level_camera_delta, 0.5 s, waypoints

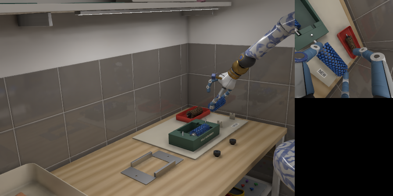R 315 413 1392, -48 77 43, 29 -33 90, 94, tips 0 -67 146, 30 17 145, -51 37 146. Base. Camera 586, -1 28 96, 100 4 0

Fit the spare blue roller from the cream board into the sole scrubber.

R404498426500500500499t501506501i517509502m503488501 B500500500
